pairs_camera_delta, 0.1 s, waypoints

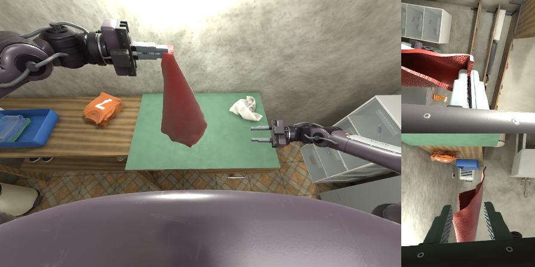R 237 3 667, -96 1 29, -11 92 -37, 42. L -95 -207 380, 97 -9 23, 14 -56 -81, 3. Base. Head 0 60. Camera 853, 0 -50 -87

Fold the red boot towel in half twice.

R: position x=+0 y=+0 z=-1 | L: position x=-1 y=+2 z=-1 rotation rx=+0.0 ry=+3.2 rz=+6.1 grip=-2 | base forward=+0 left=+0 turn_left=+0.0 | head pan=+0.9 tilt=-0.4
